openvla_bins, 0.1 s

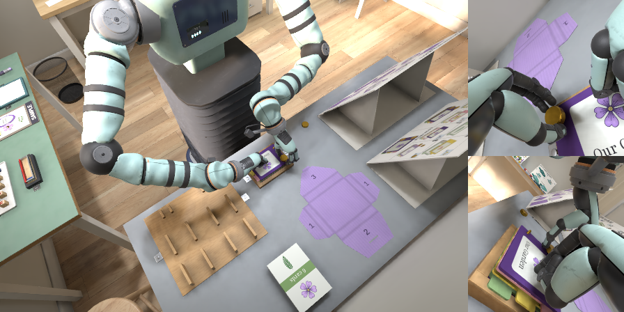R 87 32 883, 45 25 86, 75 -63 -20, 0, tips 18 37 68, 14 43 105, 5 37 63. L 168 5 883, 8 50 86, -75 -55 38, 25, tips 12 -20 104, 20 -58 105, 6 -58 105. Base. Camera 819, -9 -50 -86

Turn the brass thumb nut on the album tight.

128 128 128 128 128 128 0 128 128 128 128 128 128 128 128 128 128 128 128 127 124 121 67 128 130 128 128 129 128 128 129 128 128 128 128
